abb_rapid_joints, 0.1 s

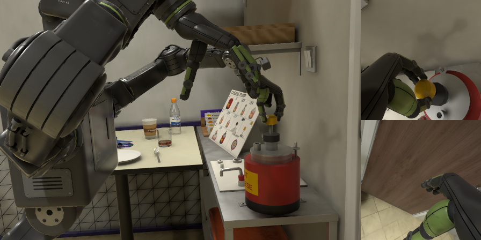R joints 128 55 -75 116 -83 104 -118, 379 -210 424, 0 0 -100, 100 0 0, 96, tips 15 -12 123, 21 106 124, 4 106 125, -13 107 122, -28 104 102. L joints 121 45 -109 99 75 -84 83, 551 256 280, 1 -1 -100, -86 -51 -1, 29, tips 15 -24 124, 24 -69 126, 5 -68 125, -10 -42 56, -22 -42 50. Torso joints 340. Base. Camera 356 -836 501, -7 98 -19, 100 6 -6
T_ROB_R: MoveAbsJ [127.6,54.6,-75.3,115.8,-82.9,103.5,-117.9], vmax, fine, tool0;
T_ROB_R: g_MoveTo 96.0;
T_ROB_R: Set_thumb [15.0,-12.0,123.1];
T_ROB_R: Set_index [21.1,105.6,124.2];
T_ROB_R: Set_middle [4.0,106.3,125.3];
T_ROB_R: Set_ring [-12.5,106.7,121.6];
T_ROB_R: Set_little [-28.1,104.4,102.2];
T_ROB_L: MoveAbsJ [120.9,45.0,-108.8,98.5,74.7,-84.3,83.0], vmax, fine, tool0;
T_ROB_L: g_MoveTo 29.1;
T_ROB_L: Set_thumb [15.3,-24.1,124.0];
T_ROB_L: Set_index [23.8,-68.5,125.5];
T_ROB_L: Set_middle [5.0,-67.9,124.9];
T_ROB_L: Set_ring [-10.0,-42.5,56.1];
T_ROB_L: Set_little [-21.9,-41.9,50.5];
Set_torso [339.7];
Set_base [0.0,0.0,0.0];

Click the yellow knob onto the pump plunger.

T_ROB_L: g_MoveTo 14.0;
T_ROB_L: Set_thumb [19.2,-63.1,107.3];
T_ROB_L: Set_index [20.3,-44.5,117.5];
T_ROB_L: Set_middle [5.1,-48.2,116.0];
T_ROB_L: Set_ring [-10.5,-42.0,56.7];
T_ROB_L: Set_little [-21.6,-42.0,50.3];
Set_base [0.0,-0.1,0.0];
